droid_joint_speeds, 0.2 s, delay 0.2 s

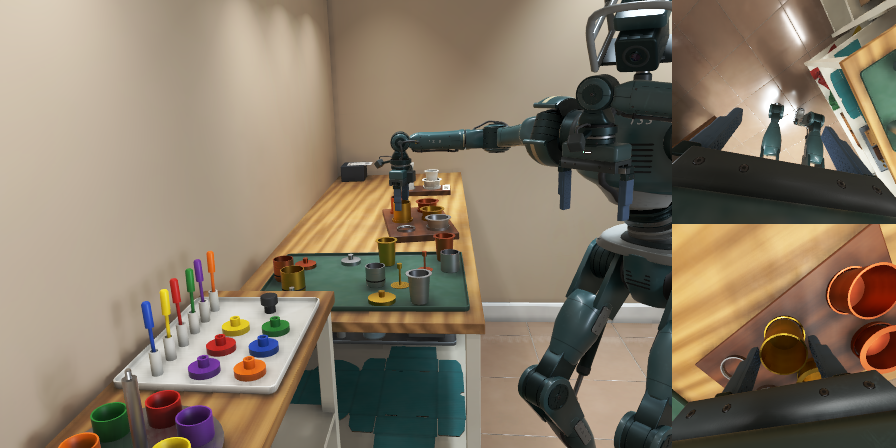R joints 113 115 -107 76 -100 91 -162, 171 -719 78, 1 0 -100, -83 -56 -1, 66. L joints 110 42 -89 112 -71 97 -108, 391 143 252, 0 0 -100, 0 -100 0, 110. Torso joints 338. Base. Camera 1340 806 536, -50 -83 -26, -85 53 -7

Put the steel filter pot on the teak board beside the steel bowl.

[0.08, 0.11, 0.13, 0.62, -0.05, 0.28, 0.48, 0.40, 0.00, -0.01, 0.00, 0.00, 0.00, 0.00, 0.00, 0.00, 0.001, 0.000, 0.000, 0.00]
